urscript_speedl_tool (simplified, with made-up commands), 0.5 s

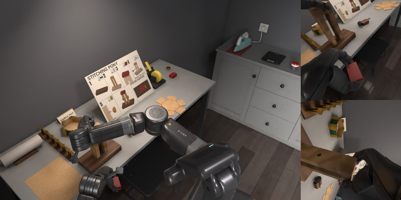R -239 810 829, 54 55 64, -77 0 64, 41, tips 15 19 124, 23 74 125, 7 74 125, -10 43 56, -22 42 51. L -149 934 623, 35 93 12, 34 0 -94, 47, tips 15 -16 125, 24 -78 125, 6 -78 125, -10 -43 56, -22 -42 51. Base. Camera 1000, 0 61 79, 100 0 0

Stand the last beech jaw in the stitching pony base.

right: speedl(in_tool([-0.006, 0.000, -0.012, 0.00, 0.00, 0.00]), a=5)
right: rq_move(103)
right: set_thumb([-0.002, -0.043, 0.004])
right: set_index([0.002, 0.031, 0.002])
right: set_middle([0.000, 0.029, 0.003])
right: set_ring([0.001, -0.003, 0.004])
right: set_little([0.000, 0.000, 0.000])
left: speedl(in_tool([0.000, 0.000, 0.000, 0.00, 0.00, 0.00]), a=5)
left: rq_move(169)
left: set_thumb([0.000, 0.000, 0.000])
left: set_index([0.000, 0.000, 0.000])
left: set_middle([0.000, 0.000, 0.000])
left: set_ring([0.000, 0.000, 0.000])
left: set_little([0.000, 0.000, 0.000])
set_base([0.000, 0.000, 0.000])
